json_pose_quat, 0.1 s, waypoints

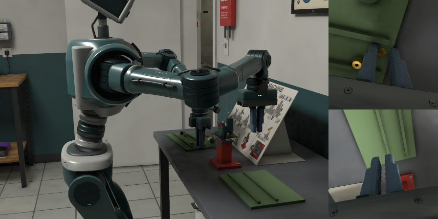R 469 -285 1040, 0 -2 -100, -100 -2 1, 8. L 400 121 873, -1 0 -100, 14 -99 0, 19. Base. Camera -25 -1442 1379, 17 96 -22, 98 -18 -3
{"right": {"position": [0.469, -0.285, 1.040], "rotation": [0.007, 0.714, -0.700, 0.004], "gripper": 0.008}, "left": {"position": [0.400, 0.121, 0.873], "rotation": [0.001, 0.997, 0.072, -0.003], "gripper": 0.019}, "base": [0.000, 0.000, 0.000]}

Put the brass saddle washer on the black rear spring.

{"right": {"gripper": 0.009}, "left": {"position": [0.402, 0.109, 0.872], "rotation": [-0.003, 0.998, 0.068, -0.003]}}
